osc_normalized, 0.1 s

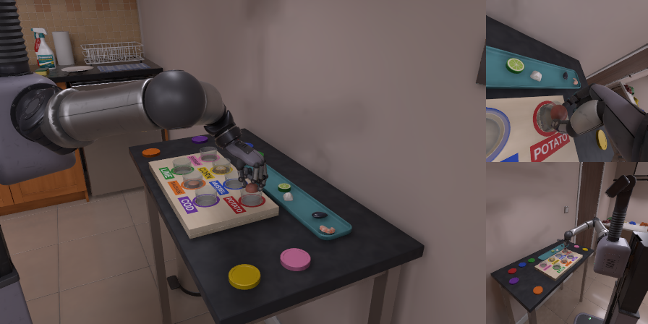R 427 -311 928, 0 0 -100, 36 -93 0, 16, tips 13 19 104, 13 59 105, 5 37 57, -8 35 51. Base. Camera -124 -900 1336, 61 69 -40, 74 -67 -2

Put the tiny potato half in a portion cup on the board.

[0.000, 0.000, 0.000, 0.000, 0.000, 0.000, 0.67, 0.000, -0.013, 0.000, 0.000, 0.013, 0.000, 0.000, 0.000, 0.000, 0.000, 0.000, 0.000, 0.000, 0.000, 0.000]
